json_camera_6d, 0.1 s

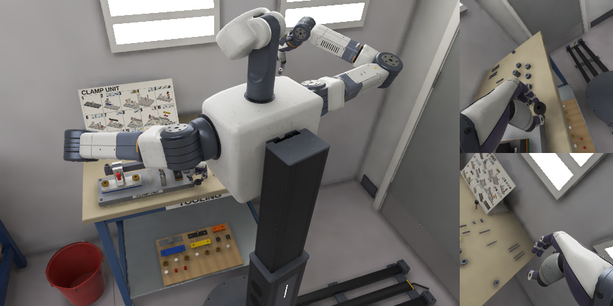R 191 -354 1430, -1 77 64, -68 -47 56, 36, tips 15 21 124, 24 72 125, 6 72 125, -10 40 66, -22 39 59. L -132 114 1397, -1 77 64, -83 34 -43, 14, tips 15 -26 124, 15 -67 125, 6 -44 67, -10 -42 59, -21 -40 53. Base. Camera 1015, 2 -77 -63
{"right": {"position": [0.191, -0.354, 1.430], "rotation": [-0.731, 0.429, -0.531, -0.682, -0.472, 0.558], "gripper": 0.036, "thumb": [0.015, 0.021, 0.124], "index": [0.024, 0.072, 0.125], "middle": [0.006, 0.072, 0.125], "ring": [-0.010, 0.040, 0.066], "little": [-0.022, 0.039, 0.059]}, "left": {"position": [-0.132, 0.114, 1.397], "rotation": [0.553, 0.536, -0.638, -0.833, 0.343, -0.434], "gripper": 0.014, "thumb": [0.015, -0.026, 0.124], "index": [0.015, -0.067, 0.125], "middle": [0.006, -0.044, 0.067], "ring": [-0.010, -0.042, 0.059], "little": [-0.021, -0.040, 0.053]}, "base": [0.000, 0.000, 0.000]}

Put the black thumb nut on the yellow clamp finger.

{"right": {"position": [0.191, -0.353, 1.430], "rotation": [-0.731, 0.429, -0.531, -0.682, -0.472, 0.558], "gripper": 0.036, "thumb": [0.015, 0.021, 0.124], "index": [0.024, 0.072, 0.125], "middle": [0.007, 0.072, 0.125], "ring": [-0.010, 0.040, 0.066], "little": [-0.021, 0.039, 0.059]}, "left": {"position": [-0.132, 0.112, 1.396], "rotation": [0.553, 0.537, -0.638, -0.833, 0.342, -0.434], "gripper": 0.000, "thumb": [0.015, -0.032, 0.123], "index": [0.016, -0.061, 0.124], "middle": [0.006, -0.044, 0.067], "ring": [-0.010, -0.041, 0.059], "little": [-0.021, -0.040, 0.053]}, "base": [0.000, 0.000, 0.000]}
